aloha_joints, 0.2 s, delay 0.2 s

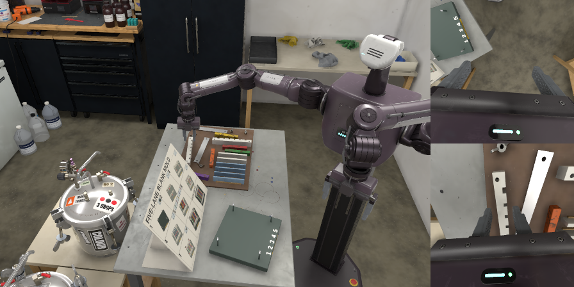R joints 89 87 -111 46 -73 16 12, 280 -745 76, 0 0 -100, -63 78 0, 36. L joints 147 14 -133 85 -74 56 147, 512 122 403, 0 0 -100, 0 100 0, 110. Torso joints 942. Base. Camera 1259 277 1162, -59 -51 -62, -65 76 -1
[2.564, 0.242, -2.318, 1.482, -1.294, 0.978, 2.572, 1.00, 1.550, 1.525, -1.945, 0.806, -1.277, 0.272, 0.212, 0.33, 0.942, 0.000, 0.000, 0.000]

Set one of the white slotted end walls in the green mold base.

[2.564, 0.242, -2.318, 1.482, -1.294, 0.978, 2.572, 1.00, 1.541, 1.520, -1.949, 0.803, -1.267, 0.281, 0.216, 0.32, 0.942, 0.000, 0.000, 0.000]
